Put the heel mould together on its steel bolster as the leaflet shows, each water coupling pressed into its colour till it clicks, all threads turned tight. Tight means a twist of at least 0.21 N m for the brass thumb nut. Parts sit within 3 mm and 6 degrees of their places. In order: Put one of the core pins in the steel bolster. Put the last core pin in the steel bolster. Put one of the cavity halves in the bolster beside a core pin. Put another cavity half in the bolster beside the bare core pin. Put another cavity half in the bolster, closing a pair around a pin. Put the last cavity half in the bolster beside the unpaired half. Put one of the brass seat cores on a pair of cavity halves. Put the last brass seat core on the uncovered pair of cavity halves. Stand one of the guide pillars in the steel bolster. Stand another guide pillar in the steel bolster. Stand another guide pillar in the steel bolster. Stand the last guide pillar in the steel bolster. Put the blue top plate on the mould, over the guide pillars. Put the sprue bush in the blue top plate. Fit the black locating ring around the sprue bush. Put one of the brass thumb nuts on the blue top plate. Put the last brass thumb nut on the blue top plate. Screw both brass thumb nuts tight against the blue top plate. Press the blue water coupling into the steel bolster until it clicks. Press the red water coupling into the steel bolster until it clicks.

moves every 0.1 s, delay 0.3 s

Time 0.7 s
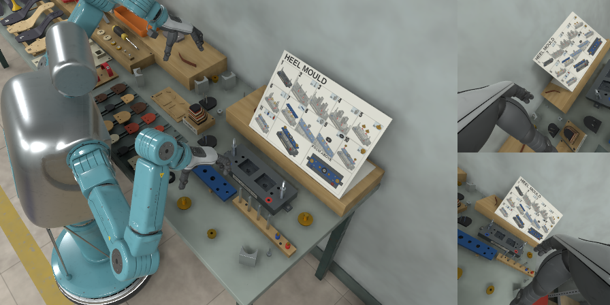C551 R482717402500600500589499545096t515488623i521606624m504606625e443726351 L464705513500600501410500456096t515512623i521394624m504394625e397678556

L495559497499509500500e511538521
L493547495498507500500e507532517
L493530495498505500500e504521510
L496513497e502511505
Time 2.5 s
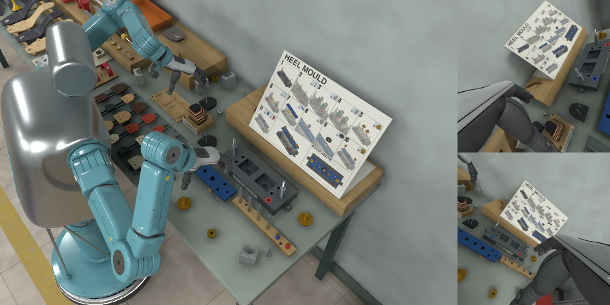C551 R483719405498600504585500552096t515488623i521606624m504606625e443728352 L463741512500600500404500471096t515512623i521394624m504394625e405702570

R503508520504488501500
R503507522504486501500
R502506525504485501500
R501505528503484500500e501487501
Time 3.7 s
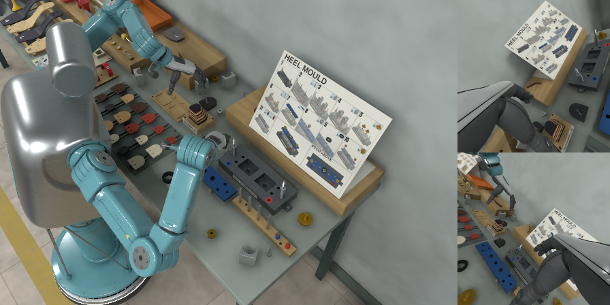C551 R485727428489598515550493586096t515488623i521606624m504606625e452735358 L463741512500600500404500471096t515512623i521394624m504394625e405702570

R493498522498488496500e508485511
R494497517499491497500e506486510
R495498515498493497500e504487507
R496499513498494498500e503488506
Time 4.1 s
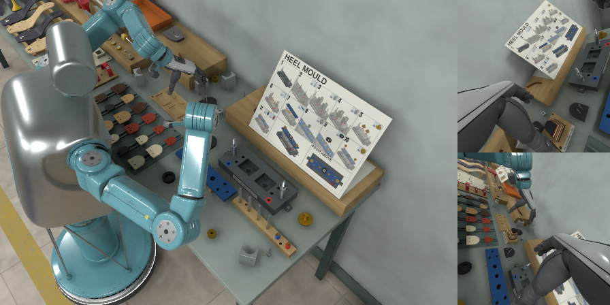C551 R481724447495600505521496598096t515488623i521606624m504606625e466728371 L463741512500600500404500471096t515512623i521394624m504394625e405702570

R496499509498495498500e502491504
R497499506499497498500e501493503
R498500504499498499500e500495501
R499500502
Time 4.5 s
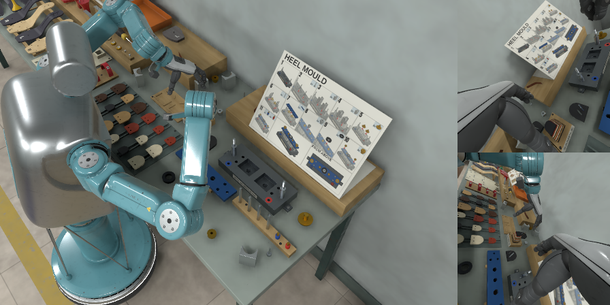C551 R479724453498600501510499599096t515488623i521606624m504606625e468723375 L463741512500600500404500471096t515512623i521394624m504394625e405702570

hold
hold
hold
hold
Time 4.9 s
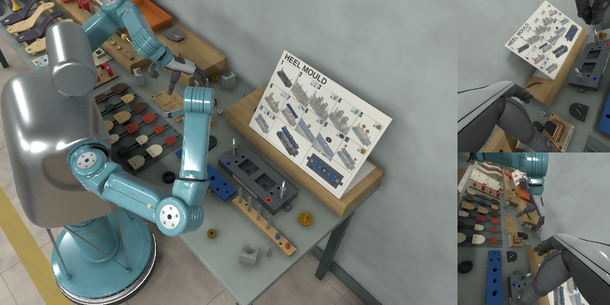C551 R479724454500600500507500600096t515488623i521606624m504606625e468720376 L463741512500600500404500471096t515512623i521394624m504394625e405702570

Li499500500m500507500
Li497500500m500533494
Li495500500m501556473
Li495500500m502552457
Lm502529460
hold
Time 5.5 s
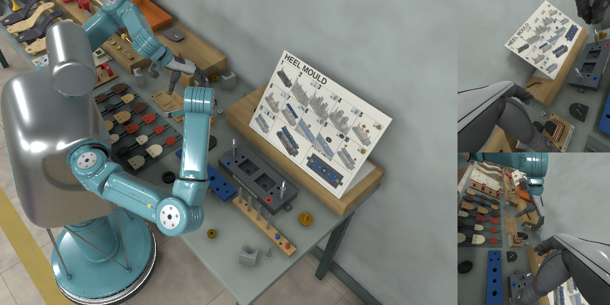C551 R479724454500600500508500600096t515488623i521606624m504606625e468720376 L463741512500600500404500471096t515512623i520394624m504405625e405702570

Lm500502491
Lm500501494
hold
hold
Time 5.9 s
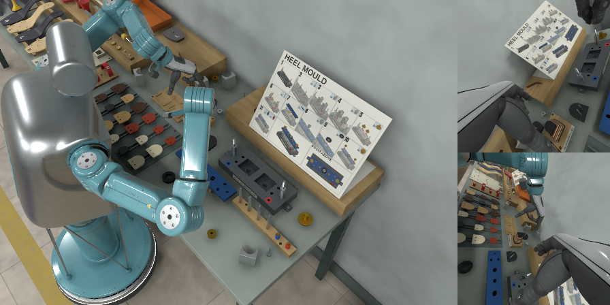C551 R479724454500600500508500600096t515488623i521606624m504606625e468720376 L463741512500600500404500471072t515512623i515395624m506456580e405702570

Rm500497500
Ri498500500m500480498
Ri496500500m500453483
Ri495500500m502444459
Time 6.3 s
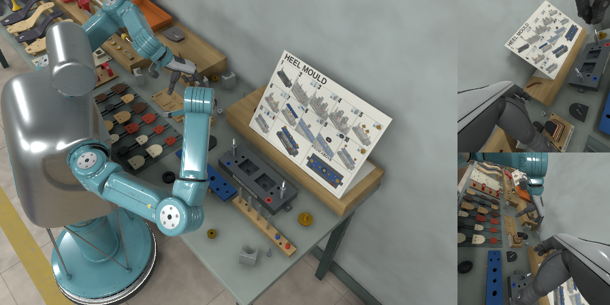C551 R479724454500600500508500600096t515488623i521606624m504606625e468720376 L463741512500600500404500471072t515512623i515395624m506457574e405702570

Rm502460454
Ri498500500m502483466
hold
hold
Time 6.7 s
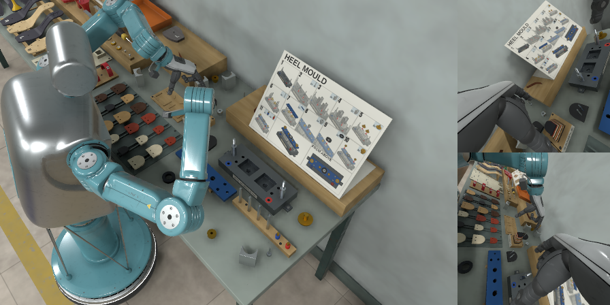C551 R479724454500600500508500600076t515488623i517605624m505552598e468720376 L463741512500600500404500471072t515512623i515395624m506457574e405702570

hold
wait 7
R509504488t500505501i499496501 L510506508500499500500t500495502i500510502
R519509475501500500500t500510501i499490501 L520512517500498499500t500490502i500516502
R527513465t500512501i500489501 L529518525500497499500t500489501i500516501
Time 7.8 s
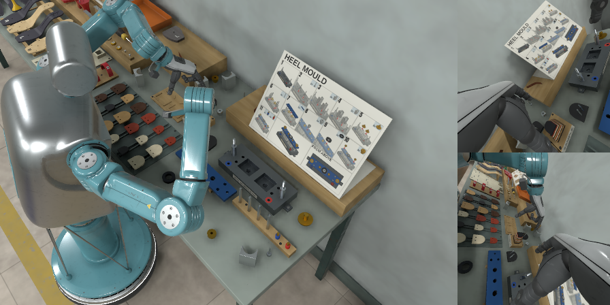C551 R479724454500600500508500600072t515488623i516605624m506543575e468720376 L463741512500600500404500471072t515512623i515395624m506457574e405702570

R530515459t500513500i500487500 L534521529500497499500t500488500i500512500
R532516456t500512500i500487500 L536523532500497499500t500490500i500511500e503516504
R533516456501500500500t500512500i500487500 L536523532500497499500t500489500i500512500e504513501
R533516456t500514500i500487500 L537522531501497499500t500488500i500511500
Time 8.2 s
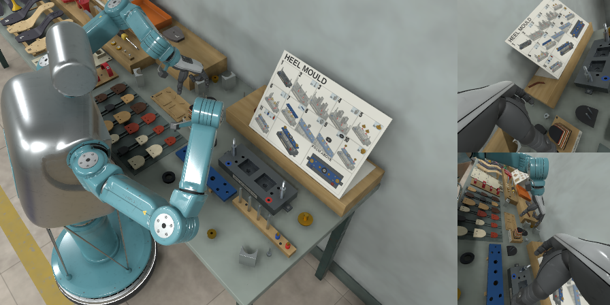C551 R486727445500600501508499600058t515497624i515596625m506543575e464723370 L470745518500600500405500469056t515504625i515409626m506457574e406706572

R533516455t500513500i500488500 L537522531501497498500t500490500i500512500
R533517456500500499500t500510500i500488500 L537523532500497498500t500491500i500505500
R532518457t500509500i500495500 L537523532500497499500t500491500i500506500
R531521458t500507500i500495500 L537523531501497499500t500490500
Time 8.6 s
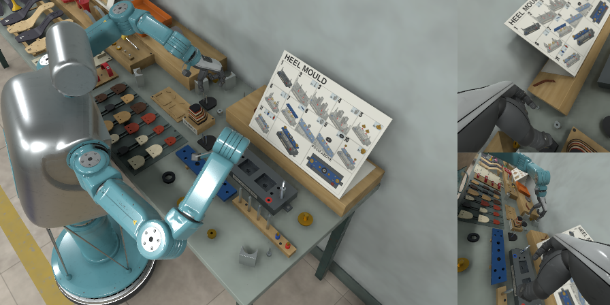C551 R499734426500600502508498600035t515512624i515580625m506543575e458726362 L486755531501600500407501464036t515490625i515423626m506457574e408712572

R530525459500500500500t500502500 L536523530501497498500t500498499i500506499
R529530462t500499500i500499500 L534525529500497498500t501485496i502518495m500499498e515515481
R527535465t501507498i501492498m500500498 L530526525500497498500t500497500i500501500m500499500
R524541470500500499500t500502500i500499500m500501500 L521524516t500491499i500506499m500500499
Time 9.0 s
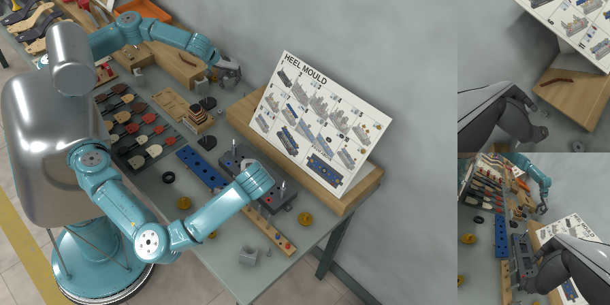C551 R513741407500600503507497600019t515524624i515571625m506543574e456728361 L502765545501600501408501460021t515479625i516430626m506457574e413720568

R520545475t500506499i500495499m500500499e506506506 L511519508t499503501i498491502m500500501
R514547482t500511498i501490498m500500497 L504510502t499503501
R509545487t500498501i500502501m500500501
R505534493i499505501 L500500499
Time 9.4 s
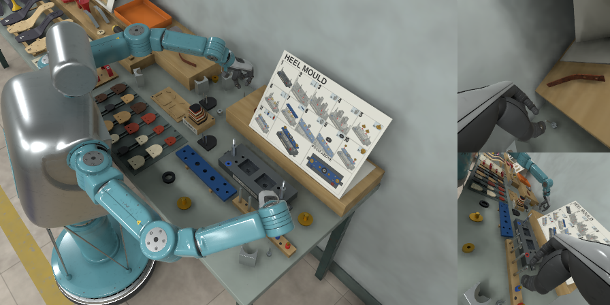C551 R524756392500600504507496600012t516528624i516565624m506543573e459730363 L514776555502600501410503457009t516471624i516438624m506456573e419727560

R502521498m500500502 Li500499500
R501512500m500500501
R500509500t500499500
hold
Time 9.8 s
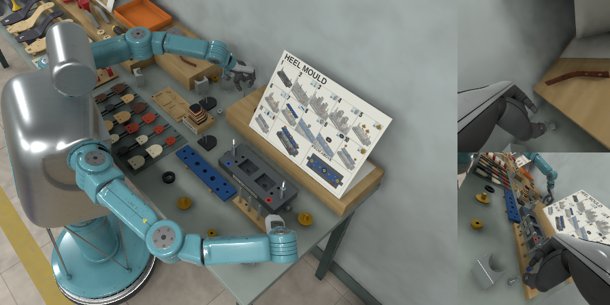C551 R528774386500600504507496600010t515529624i516565625m506543574e461734365 L515778555503600501410503457015t515474624i515433625m506456574e419729559

R500502500
hold
hold
hold
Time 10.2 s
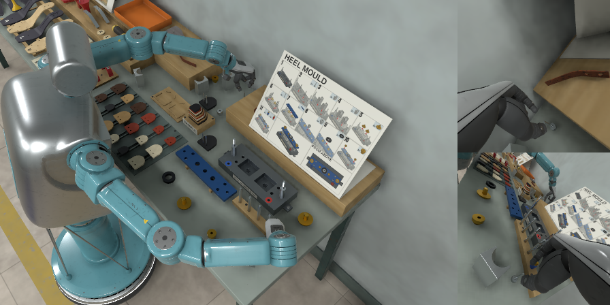C551 R529778386501600504507496600015t515526625i515568625m506543575e461735365 L515778555503600501410504457015t515475625i515433625m506456574e419729559

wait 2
R500504500t500506500i500496500 L499505500t500494500i500504500
R501510500 L499510500501500500500
R501513500t500506500i500496500 L499514501t500494500i500504500
R501513500t499505500i500495500 L499514500t500495500i500504500
R500513500t499505500 L499513500t500495500i500504500
R500512500t500505500i501495500 L500511500t500495500i500504500
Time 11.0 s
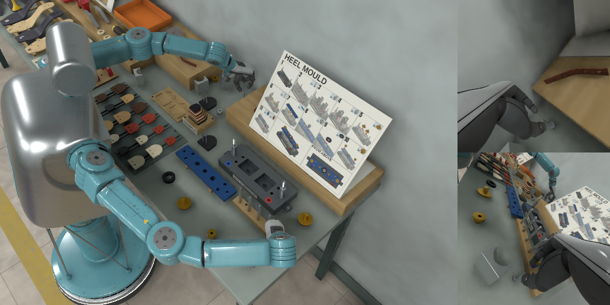C551 R529780386501600504507496600010t515530625i515565625m506543575e461736365 L514780556503600502410504457010t515471625i515435625m506456574e419730559

R500509500t500504500i500495500 L500509500t500495500i500505500
R500505500i500495500 L500506500i500504500
Rt500504499i500497499m500500499 L500503500t500497499i500502499
R500501500t500501500i500498500m500501500 Lt501495499i501504499m500500498
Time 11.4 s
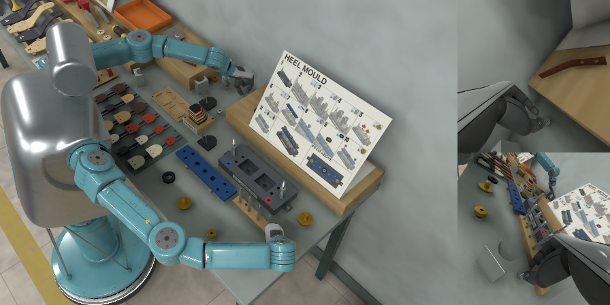C551 R529786386501600504507496600002t515536625i516560625m506543575e461738366 L514786556503600502410504457002t515465625i516440625m506456574e419733559

Lt500498500i500501500m500500501
Rt500501500 Lt500497499i500503499m500500499
Rt501504499i501497499m500500498 Lm500500497
Rt500503499i500498499m500499497 Lt500496499i500504499
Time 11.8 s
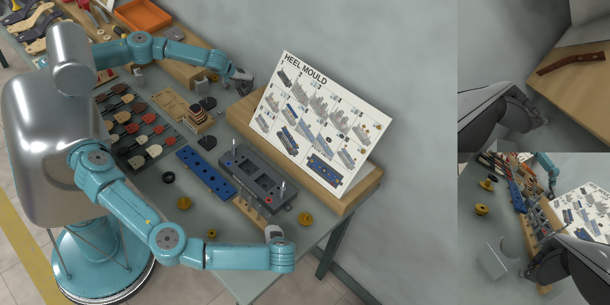C551 R529787386501600504508496600000t515538625i516556625m506543574e461738366 L514787556503600502410504457000t515461624i516443625m506456574e419734559

Rt500504499i500497499 Lm500500497
Lm500500498
R500497500t500502500i500498500m500500499 L500498500m500500498
R500485501 L500488500t500497499i500503499
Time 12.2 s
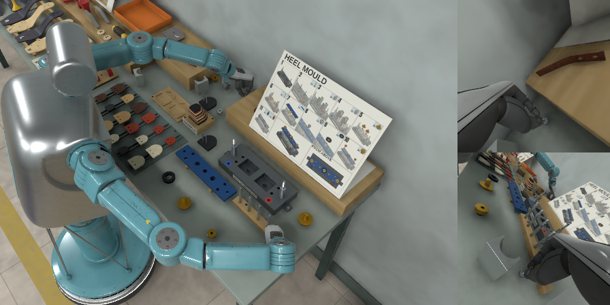C551 R529787386501600504508496600000t515539625i516556626m506544573e461738366 L514787556503600502410504457000t515461624i516444625m506456571e419734559

R500470502500501501500m500500501 L500475500t500498499i500502499
R500457508500502500500m500500501 L500462500m500500501
R500452515500503500500 L500455500i500501500e500475499
R500455526500505500500 L500451500500501501500i500502500m500501502e499473496
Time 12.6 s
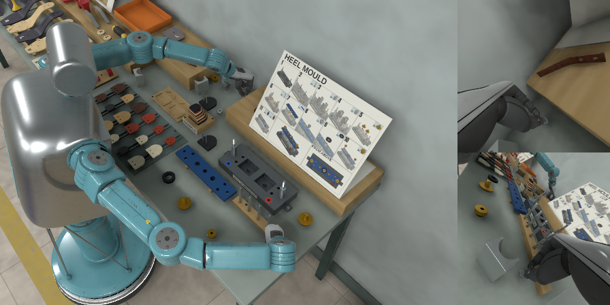C551 R529785386500600504507496600000t515539625i516556626m506543571e461738366 L514785556503600502410504457000t515461625i516444625m506456569e419733559

R500462537500508500500 L499451500500502501500t501496499i501503499e500475495
R500475546500510500500 L500455500500505500500i501504499m500500499e500477495
R500487552500511500500 L500461500500508500500t500497499e499482496
R500498555500511500500m500500501e502500503 L500474500500509500500t500497499
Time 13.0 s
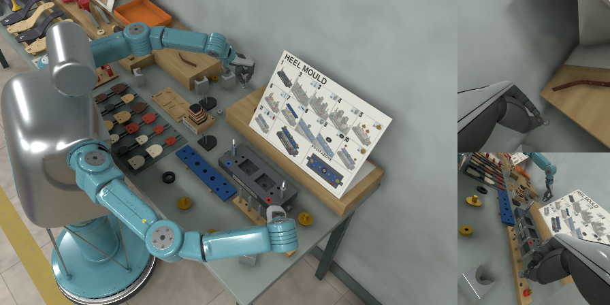C551 R529766392501600504512496599000t515539625i516556626m506543572e461733365 L514767556503600502410504457000t515461624i516443626m506456570e419723559

R500505556501511500500e504501505 L500489500500508500500i500503499
R499508556501511500500 L500497501500505500500t501498499i500502499
R499511555501511500500 L500500500m500500501
R500517552501511500500 Lt500498500
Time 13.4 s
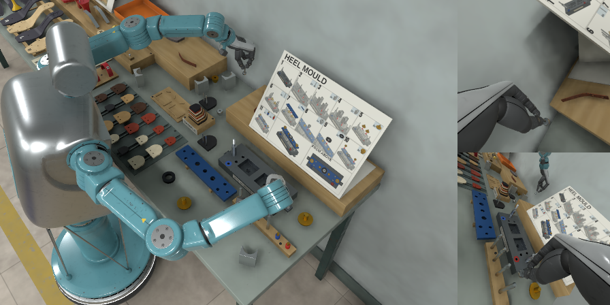C551 R529759413501600502527498596000t515539625i516556626m506543572e461732366 L514751555503600502406503467000t515461624i516444626m506456569e418716557

R500525547500510500500 Lt500496499i500503499
R500534535500507500500
R500538522501504500500 Lm500500499
R500533509501502500500
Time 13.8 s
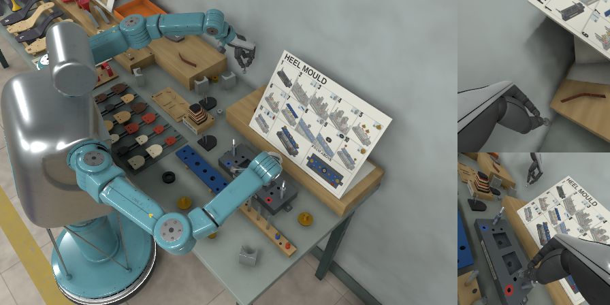C551 R529764437501600503542497591000t515539625i516556626m506543573e466734371 L514751556503600501404503471000t515461624i516444625m506456570e418716558

R500523502
R499512499
R500504499
hold
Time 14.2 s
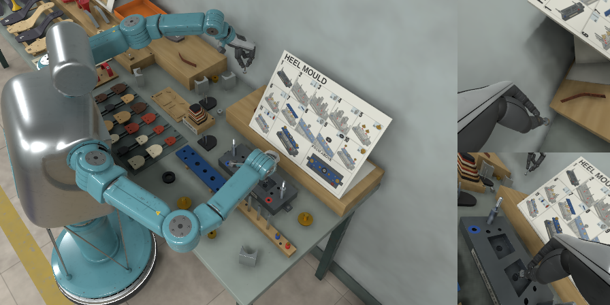C551 R529778447501600503549497587000t515539625i516556626m506543573e468739375 L514751555503600501404503471000t515461624i516444625m506456569e418716558

hold
hold
hold
hold
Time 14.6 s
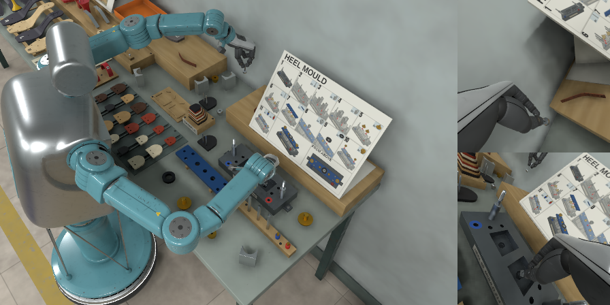C551 R529781447501600503549497587000t515539625i516556626m506543573e467740374 L514751555503600501404503471000t515461624i516444625m506456569e418716558

R500501500501500499500
R499503499502501499500
R499505499
R500506499501500500500
